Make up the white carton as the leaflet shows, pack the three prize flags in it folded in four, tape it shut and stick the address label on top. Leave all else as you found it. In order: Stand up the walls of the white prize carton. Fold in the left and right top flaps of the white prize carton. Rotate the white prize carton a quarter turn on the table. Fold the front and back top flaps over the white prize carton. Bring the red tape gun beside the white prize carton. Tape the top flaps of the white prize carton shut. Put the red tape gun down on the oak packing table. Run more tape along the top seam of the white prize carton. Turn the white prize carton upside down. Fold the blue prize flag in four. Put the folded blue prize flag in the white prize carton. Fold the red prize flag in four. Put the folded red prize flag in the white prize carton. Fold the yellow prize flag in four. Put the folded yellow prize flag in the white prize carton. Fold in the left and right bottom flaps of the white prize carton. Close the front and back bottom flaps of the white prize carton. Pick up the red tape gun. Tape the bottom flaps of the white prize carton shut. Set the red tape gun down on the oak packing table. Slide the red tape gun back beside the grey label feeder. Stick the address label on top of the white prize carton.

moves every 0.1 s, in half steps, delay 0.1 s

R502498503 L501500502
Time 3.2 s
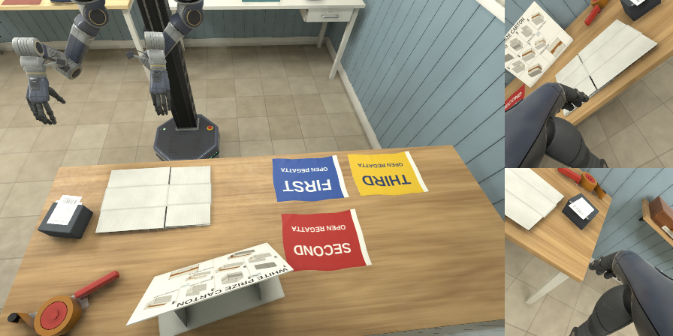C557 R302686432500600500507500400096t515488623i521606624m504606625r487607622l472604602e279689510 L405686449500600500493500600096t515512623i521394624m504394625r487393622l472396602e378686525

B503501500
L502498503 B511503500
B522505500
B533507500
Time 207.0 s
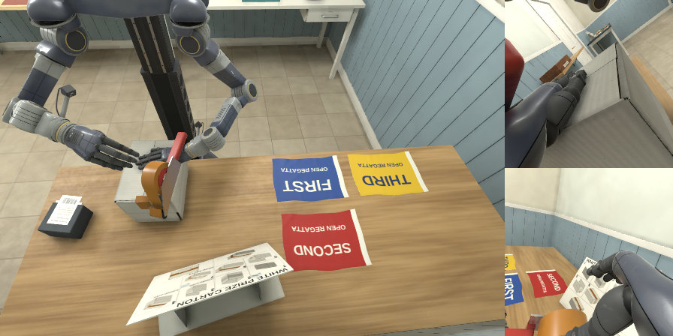C557 R416640350564576508566450443088t515494624i521595627m504600625r487600622l472599605e309655397 L420703378456589488586546524029t550395574i527356596m505346602r482355597l460377585e494676458

R516512518481492525500 Li500500501m499501501
R516512518481492525500 Li500499498
R516512518480490523500 Lt500501500
R516512518480490523500 Lt501501500i500501500
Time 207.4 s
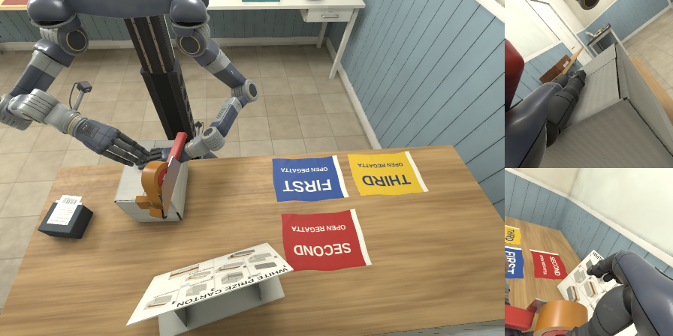C557 R419644353547588498579457457088t515494624i520595627m504600625r487600622l472599605e310646391 L420703378456589487586546523028t549394574i527355595m504346602r482355597l460377585e494676458

R516512518480492523500 Lt503501500
R516512518480492523500 Lt503501500
R516514518481492525500 Li500500501
R517520515481492522500e515466481
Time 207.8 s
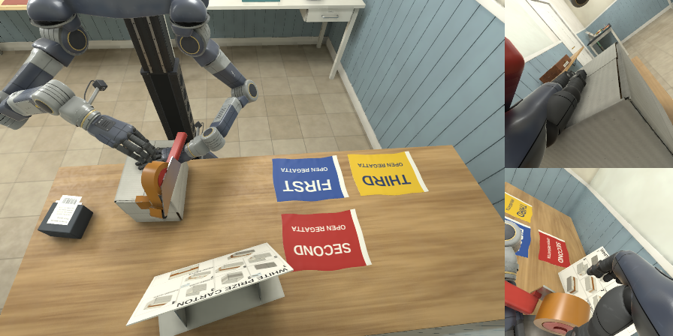C557 R422647356533594488588465467088t515494624i520595627m504600625r487600622l472599605e313641387 L420703378456589488586546524028t550395574i527357596m504347602r482355597l460377585e494676458

R517534509485494517500 Lt500500501
R520550503490496513500 Lm500500501
R518562494
R514556492 Lt500501500i500500499
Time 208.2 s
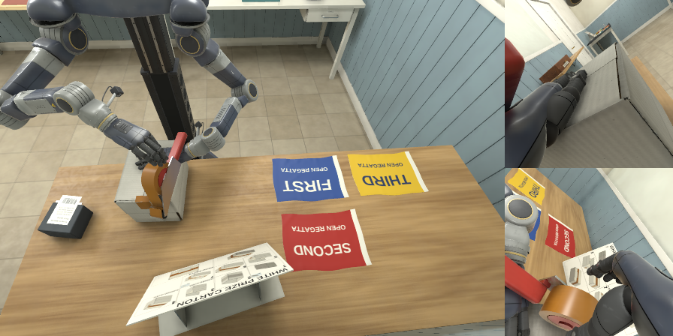C557 R426656356521596480593474474088t515494624i520595627m504600625r487600622l472599605e317637384 L420703378456589488586546523029t551395575i527356597m504346602r482355597l460377585e494676458

R505530496 Lt499500500m500503503
Lt498499500i500501500m500504503
Lt499499500i500500501m500502502
Lm500500499
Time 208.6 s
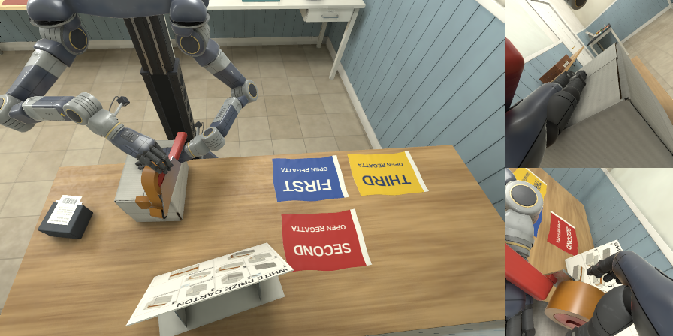C557 R427662355522596480593474473088t515494624i520595627m504600625r487600622l472599605e318641385 L420703378456589487586546523028t550394575i527356596m504347602r482355597l460377585e494676458

Lt501500500
R500500503t500502500i501506498m500497500r500498500l500501500 Lt502501500
R500508500i501504498l500499501 Lt502501500m501501501
R503516498t500504500i500501498m500496500r500496500l500498501 Lt502501500i500499499m500500501
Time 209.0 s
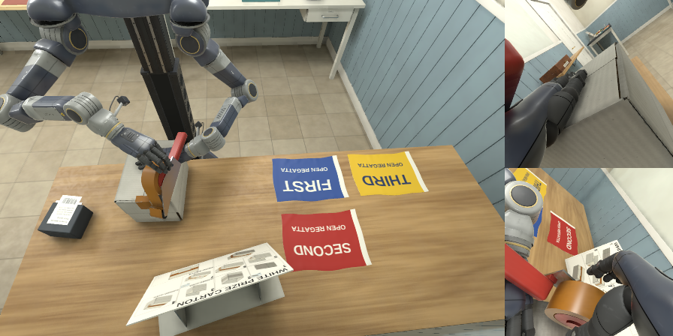C557 R427662355522596480593474473087t515496624i521596627m504598625r487599622l472600605e318641385 L420703378456589487586546524028t551395574i527356597m504347601r482355597l460377585e494676458

R503520498t500504501i500504499m500499500l500496502 Lt502501500i500501500
R504520499t500515501i500499500m500496500r500497500e501504502 Lt501500500i500500499m500501501
R504520499t500504500i500499499m500495500r500495500l500497501 Li500501500m500501501
R503518498t500501500i500496500m500499500r500497500l500498501
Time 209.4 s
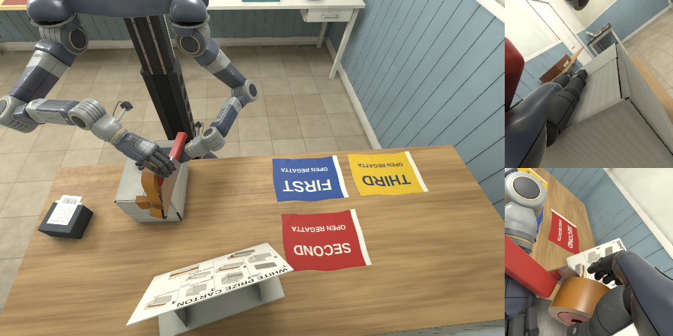C557 R428667354522596480593474473076t515505625i521597627m504594625r487595621l472596607e318643385 L420703378456589488586546524029t552395574i527356596m504347602r482355597l460377585e494676458

R503512500t500514499i500493500m500494500r500497500l500498501 Lt501501500
R501504502t500498499i500498499m500498500r500499500l500498501 Lt501501500i500500501
Rt500496499i500499499m500499500 Lt502501500
Rt500493500i500497499m500499500r500497500l500497501 Lt502501500
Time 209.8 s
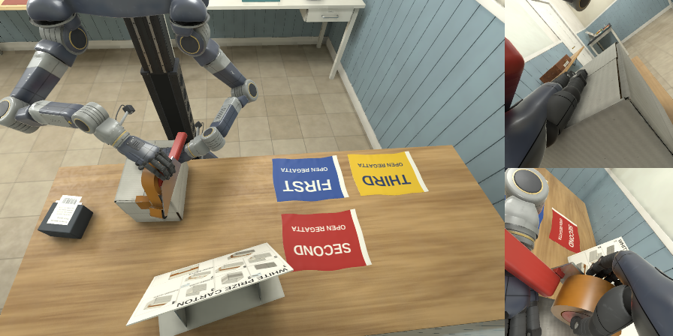C557 R429669354522596480593474473067t515509624i521592626m504590625r488591621l472593608e319644385 L420703378456589488586546524029t552395574i527356596m505346602r482355597l460377585e494676458

Rt500504500m500495500r500495500l500496501 Lt501500500
Ri500495500r500495500l500496501
Ri500494500m500495500r500495500l500495500 Lt499500500i500500499
Rt500505500i500496500m500498500
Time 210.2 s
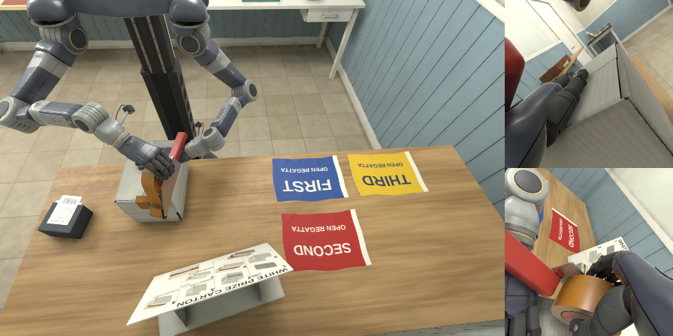C557 R429669354522596480593474473062t515510624i521587625m504585625r488586621l472588609e319644385 L420703378456589488586546524029t553395574i527356597m504346602r482355597l460377585e494676458

Rt500514499i500492500m500496500 Lt497499500i500501500
Rt500502500i500498500m500499500r500496500l500497500 Lt497499500i500500501
Rt500511499i500493500m500496500r500494500l500495500 Lt498499500
Rt502525495i500486499m500492499
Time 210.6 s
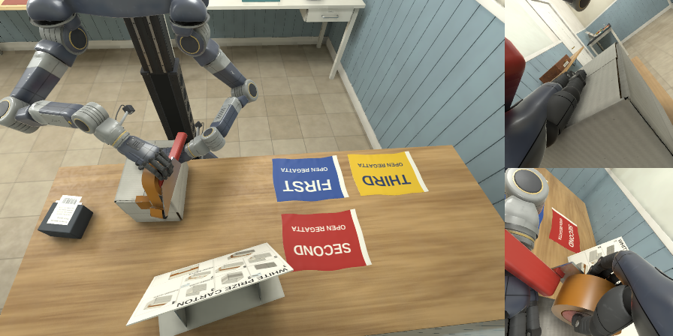C557 R429669354522596480593474473053t515515624i521582625m504583625r488582621l472583609e319644385 L420703378456589488586546524028t550394574i527356596m504346602r482355597l460377585e494676458

Rt503537489i500480497m500489498r500497500 Lm500501501
Li500500499
Rt504538488i499477495m500486497r500494499l500495500 Li500501500
Ri499476495m500485497 Lt500500501
Lt500501501
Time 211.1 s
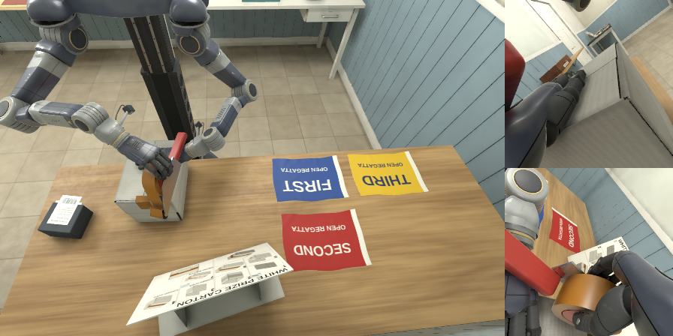C557 R429669354522596480593474473048t515518624i521580625m504582625r488579621l472579609e319644386 L420703378456589488586546524028t549394574i527356596m504347602r482355597l460377585e494676459

Rt504538487l500497500 Lt502502501
hold
Lt502500500m500501501
Lt501500500
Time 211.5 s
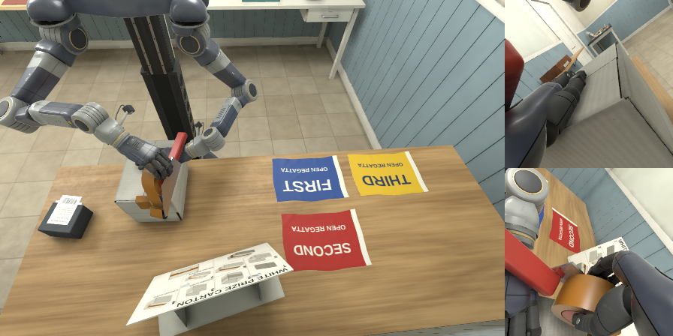C557 R429669354521596480593474474048t515517624i521580625m504580625r487577621l472576609e319644385 L420703378456589488586546524028t550395575i527357596m504347602r482355597l460377585e494676458

Lt499499499
Lt501501499m500501502
R498498504 Lt502501500
Lt501500500
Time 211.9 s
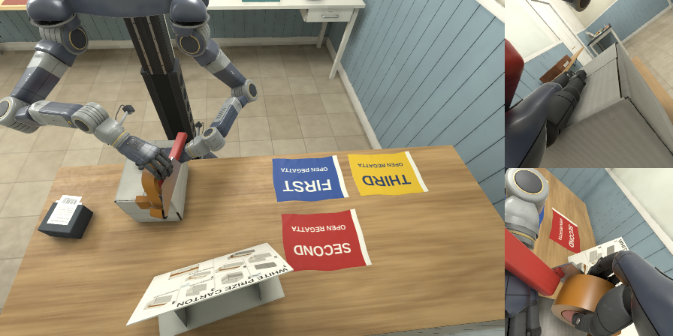C557 R429669354521596480593474474048t515517624i521580625m504580625r487577621l472576609e319644385 L420703378456589488586546524028t550395574i527357596m504347602r482355597l460377585e494676458

Rt503539487l501499500 Lm499500500
Lt498499500
Lt499500500
R500494503 Lm500500499
R500482503
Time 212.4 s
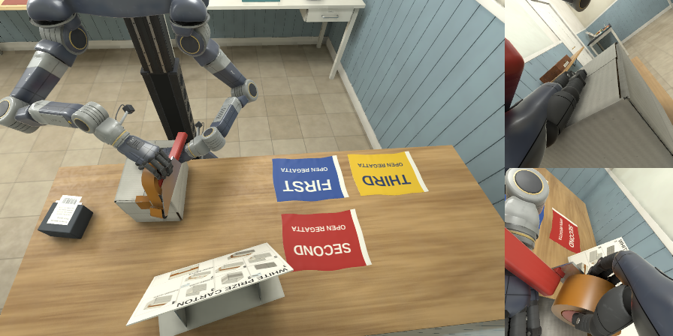C557 R429669354521596480593474474048t515517624i521580625m504580625r487577621l472576609e319644386 L420703378456589488586546524028t551394574i527357596m504346602r482355597l460377585e494676459

R500470503 Lt502501500m501501501
R500466503 Lt501501500m501500501
R500464503 Li500501502
R498464501 Li500500501
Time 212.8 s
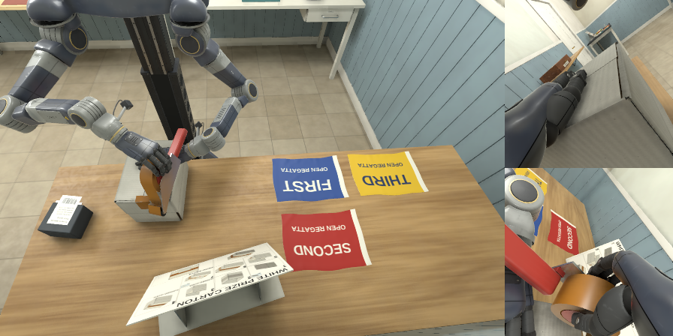C557 R429664354521596481593474473048t516517624i521580625m504580625r487577621l473575609e319642384 L420703378456589488586546524029t550395574i527357596m505346601r482355597l460377585e494676458

R497466502 Lm500499499
R498466504 Lt503501501m500499498
R500466503 Lt502500501i500500499
R498468501e501478492 Lt503501500
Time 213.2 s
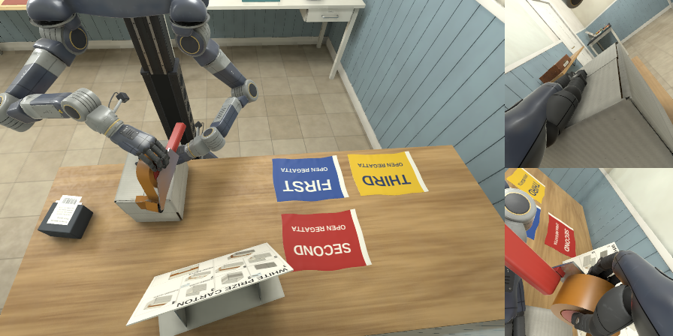C557 R429657354522596480593474473048t516517624i521580625m504580625r487577621l473575609e320639383 L420703378456589488586546524029t552395574i527356597m505346602r482355597l460377585e494676458

R498472501e500480493 Lt499500500i500501500m500501501
Rt501539487m501487497e500490497 Lt497499500i500500501m500500499
Lt497499500m500501500
Lt497499500m500499498
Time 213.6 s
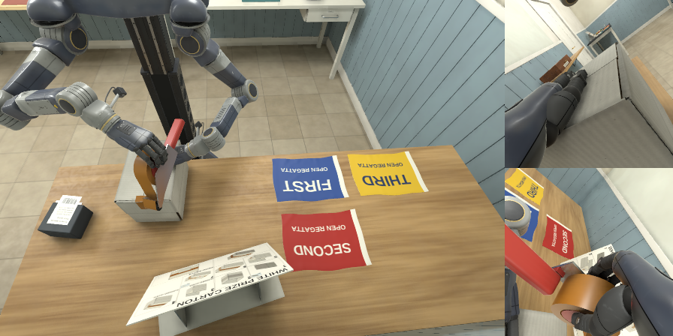C557 R429653354521596481593474473048t516517624i521580625m504580625r487577621l473575609e320635382 L420703378456589488586546523028t551395574i527356596m504347603r482355597l460377585e494676458

R498496504 Lt498499500
R487496503498498501500 Li500500499m500499497
R458496497494496505500 Li500501500m500499497
R432496494490494507500 Lt501501500m500499497
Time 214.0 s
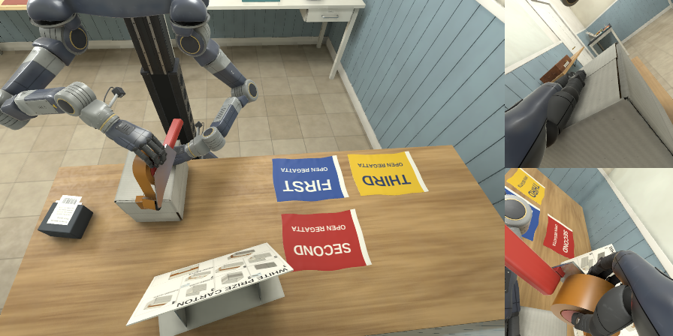C557 R427653354521596480593474475048t516517624i521580625m504580625r487577621l473575609e320635382 L420703378456589487585546523027t549394574i527356597m504347603r482355597l460377585e494676459

R424496495490492507500e442500526 Lt502501500m500499497
R424496495490492507500e446500528 Lm501498495
R425496494489492508500t500539487r501496500e450500530 Lt503501500i500501501m500497494
R428496495489492508500e451500532
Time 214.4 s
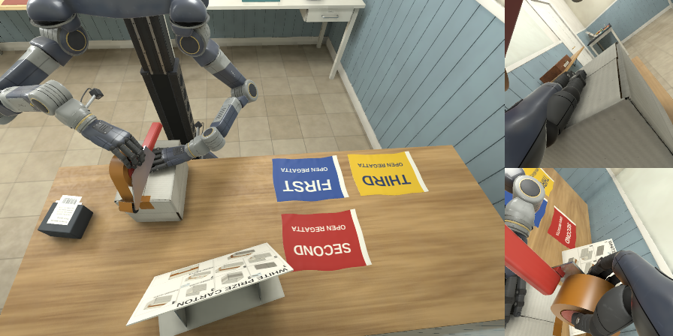C557 R410653352516595473596478482048t516517624i521580625m504580625r487577621l473575609e308636388 L420703378456589487586546524028t550395574i527357597m505346601r482355597l460377585e494676458

R428496495492492509500e453500534 Li500501502m500501501
R426496496492492509500e458502534 Lt501500500m500501503
R425496494489492508500e461504538
R427500493489492508500e464506538 Lt499500500i499500500m500501502
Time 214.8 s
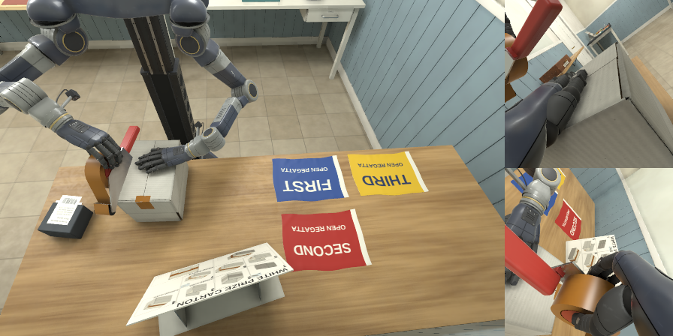C557 R393653350512594467598483489048t516517624i521580625m504580625r488577622l473575609e297636396 L420703378456589488586546524029t552395574i527357597m504345600r482355597l460377585e494676458

R428506495490492510500e466508538 Lt498499500
R430514493488490511500e469508539 Lt500501500
R432520494485488514500 Lt501500500m500501501
R434526493485488514500 Lt499500500
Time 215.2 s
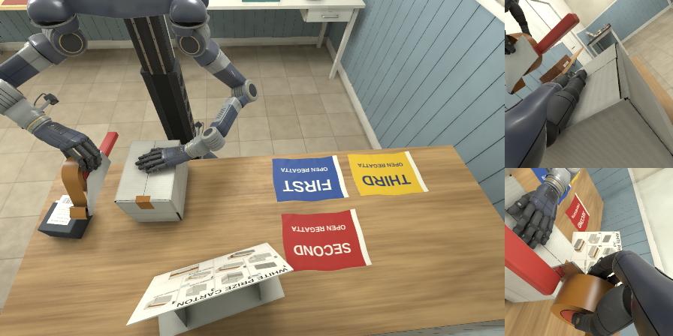C557 R377655348508591459600491498048t516517624i521580625m504580625r488577622l473575609e289638405 L420703378456589488586546524028t550395574i526356597m504346601r482355597l460377585e494676458

R435530494485488514500 Lt501500500
R446526496486490511500 Li501501501
R472510499
Lt499500500
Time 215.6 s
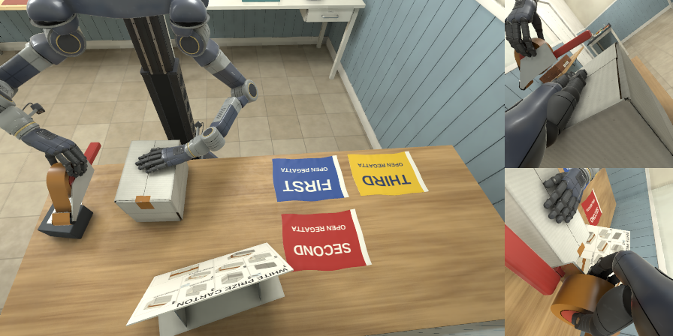C557 R364661346504587451600499506048t516517624i521580625m504580625r488577622l473575609e285643414 L420703378456589487586546523028t552395574i526357597m504346602r482355597l460377585e494676458

hold
hold
Lt498499500
R501498504498500501500
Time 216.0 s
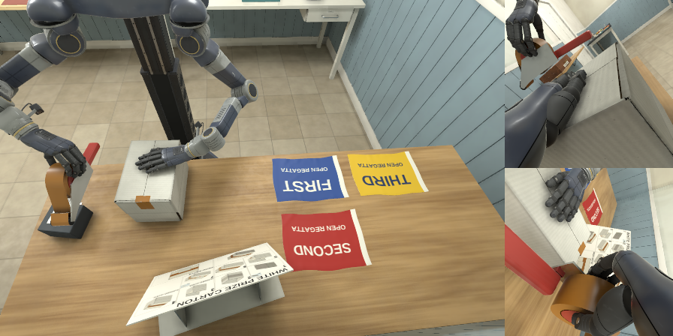C557 R364661346504587451600500506048t516517624i521580625m504580625r488577622l473575609e284643415 L420703378456589488586546524028t550394574i527357597m504346602r482355597l460377585e494676458

Lt499500500
R501496502 L502502499t501501500 B498500500
R501496502 L501502494 B497500500
L501500494t503501500 B496500500
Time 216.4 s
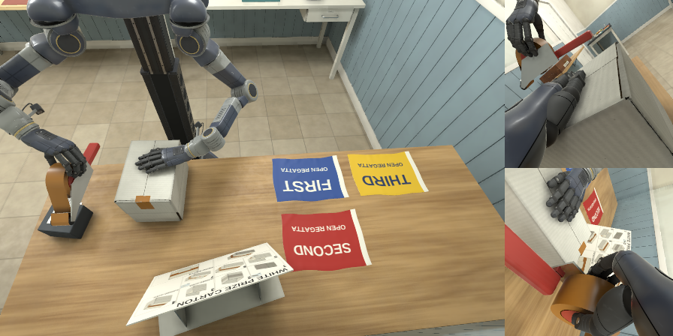C557 R364661346503587451600500507048t516517624i521580625m504580625r488577622l473575609e284643415 L420703378456589488586546524028t549394574i527357597m505346602r482355597l460377585e494677458

Rt499539487r500495499 L502502493 B494500500
L503502490t501500500i499500501 B493500500
L502502489 B492500500
L502502486 B491500500
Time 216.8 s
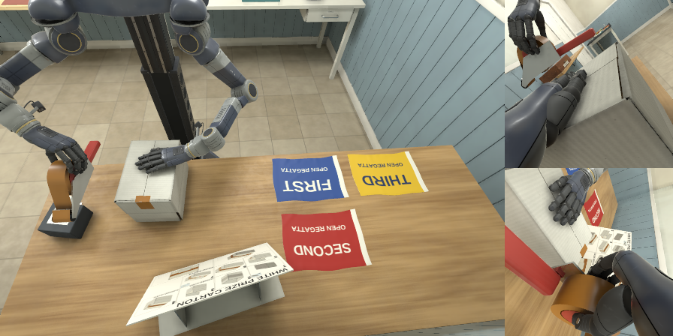C557 R364661349503587450600500507048t515517624i521580625m504580625r488577622l473576609e284643418 L420703378456589488586546524028t551395574i527356597m504346602r482355597l460377585e494676458

L502502483 B490500500
L503502480t501501501 B489500500
L501502479 B488500500
L502502476i500501500 B488500500
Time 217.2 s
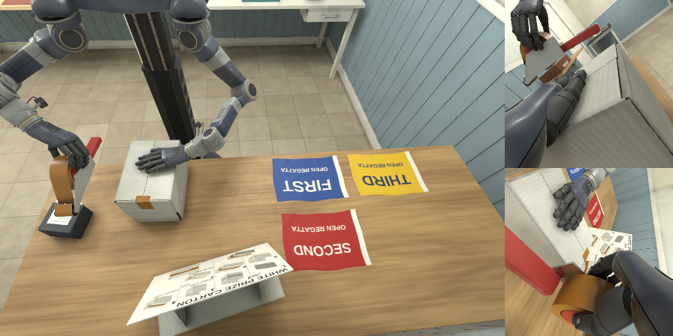C557 R364661353503587450600500507048t515517624i521580625m504580625r488577622l473576609e284643422 L420703378456589488586546524029t550395574i527356597m504346601r482355597l460377585e494676458

L502502476m500501501 B487500500
L502502473i500501500 B486500500
L504502472i500500499m500500501e506488468 B485500500
L503502470i500499498 B484500500
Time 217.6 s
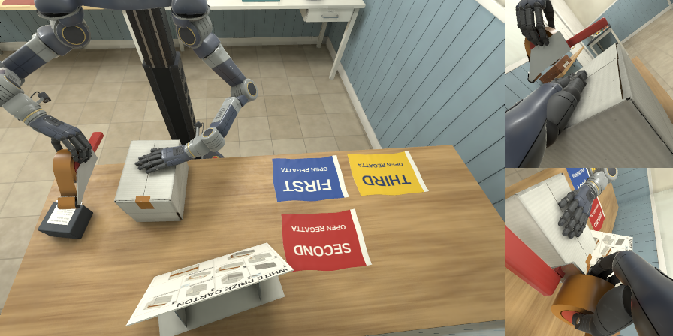C557 R363661359503587450600500506048t515517624i521580625m504580625r488577622l473576609e284643428 L420703378455589488586546523028t551395575i527357598m504347602r482355597l460377585e494675458

L503502470t500500499i500499498 B484500500
L503502470i500499498m500499499 B484500500
L503502470i500499497m500498498 B484500500
L503502468t501500500i500499497 B484500500
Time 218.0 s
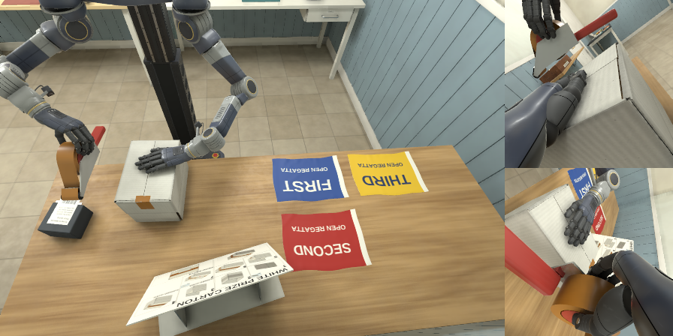C557 R363661367503587450600500506048t515517624i521580625m504580625r488577622l473576609e283643435 L420703378455589488586546524029t550395574i527357598m504346602r482355597l460377585e494673459

L503502468t503501500i501498496 B484500500
L504502469t501500500i500498496 B483500500
L504502469t501500500i500497494 B483500500
L503502470i500496493 B484500500
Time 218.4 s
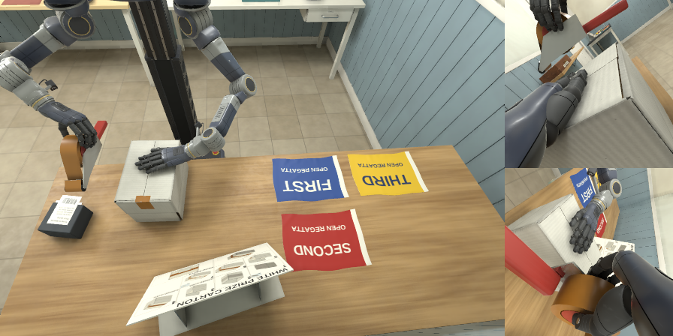C557 R362661374503587450600500506048t515517624i521580625m504580625r488577622l473576609e283643442 L420703378456589488586546524029t552395574i527356597m504346601r482355597l460377585e493671459

L503502470t499500500i501496493e497484467 B485500500
L503502470i501497496 B485500500
L501502472i500499499 B486500500
L501502474t501500501 B486500500
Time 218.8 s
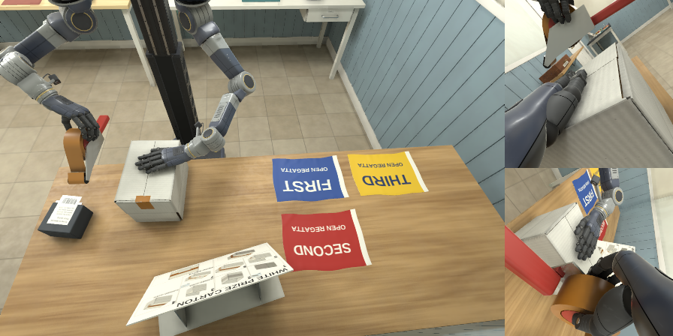C557 R362661381503587450600500506048t515517624i521580625m504580625r488577622l473576609e282643449 L420703378456589488586546524030t551395574i527354594m504346601r482355597l460377585e491668459

L502502476i500501501 B487500500
L502502476t499500500m500501500 B488500500
Rt500539487l499499500 L503502478t499500500i500501501m500499498 B489500500
L501502479t499500500i500502502m500500499 B489500500
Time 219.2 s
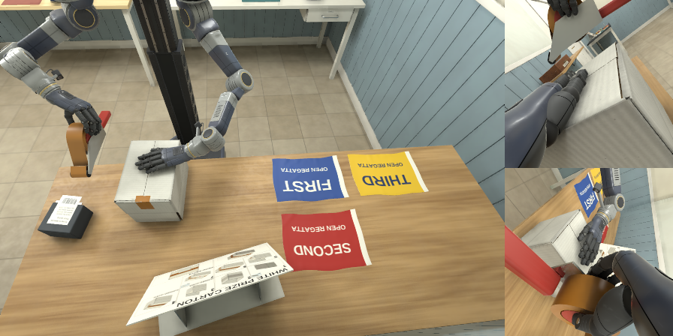C557 R361661387503587450600500507048t515517624i521580625m504580625r488577622l473576609e282643455 L420703378456589488586546523029t551395574i527355595m505346602r482355597l460377585e489666460

L502502483m500501501 B490500500
L502502486m499500499 B492500500
L502502489 B493500500
L500502490m499499498 B494500500
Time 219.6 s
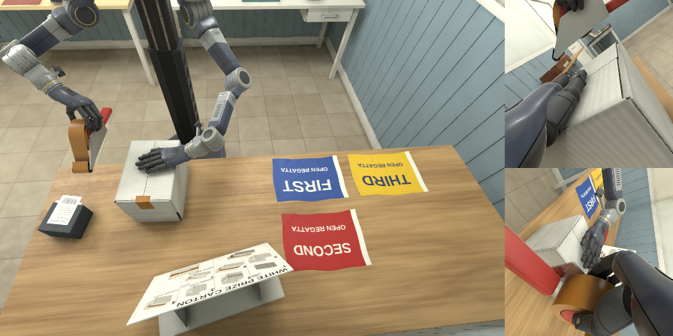C557 R361661391503587450600500506048t515517624i521580625m504580625r488577622l472575609e282643459 L420703378456589487586546523028t551395574i527356596m505347603r482355597l460377585e487664460

L500502493 B495500500
Rl501500500 L501502494m499499497 B496500500
Lm500499497
Lm500499497
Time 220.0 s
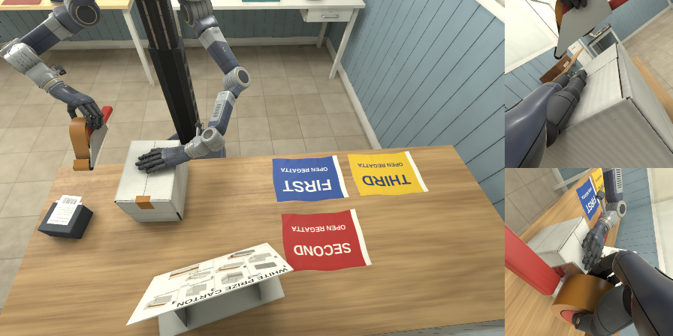C557 R361661393503587450600500506048t515517624i521580625m504580625r488577622l472576609e281643462 L420703378455589488586546523028t551395574i527356596m504347603r482355597l460377585e486664461

Lm500498496
Rl499498500 Lm500498495
hold
Lm500498495
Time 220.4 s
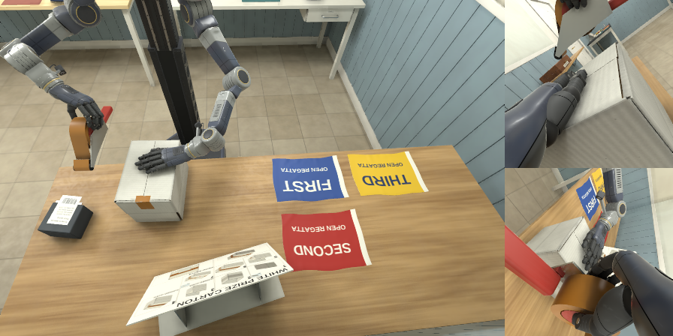C557 R361661392503587450600500507048t515517624i521580625m504580625r488577622l472576609e281643462 L420703378456589488586546523029t551395574i527356596m504346601r482355597l460377585e486664461

Rl500500501 Lm500501501
Lm500502504
hold
hold
